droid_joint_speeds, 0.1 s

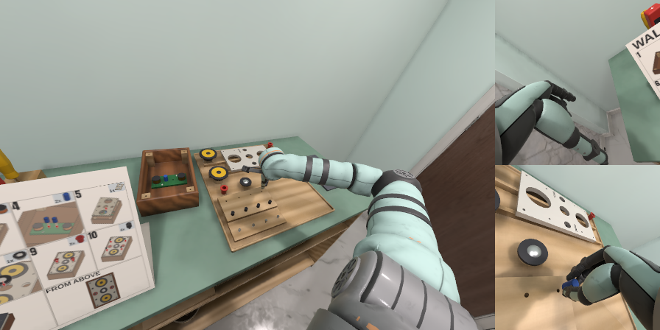R joints 12 88 -9 119 78 -103 130, 443 -484 67, 0 0 -100, 49 -87 0, 7, tips 14 27 105, 20 47 105, 6 46 106. L joints 57 127 -36 114 113 -59 53, 480 452 317, 13 3 -99, -97 -20 -14, 61, tips 13 11 103, 13 -89 104, 5 -37 63. Torso joints 162. Base. Head -43 29. Camera 182 -62 527, 51 -60 -62, -66 -73 16

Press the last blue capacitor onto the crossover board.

[0.01, 0.00, 0.00, 0.01, 0.01, -0.02, 0.02, 1.00, 0.000, 0.000, 0.000, 0.000, 0.000, 0.000, 0.000, 0.000, 0.000, 0.00, 0.00, -0.01, 0.00, 0.00, 0.00, -0.01, 0.24, 0.000, 0.000, 0.000, 0.000, 0.000, 0.000, 0.000, 0.000, 0.000, 0.000, 0.000, 0.000, 0.00, 0.00, 0.00]
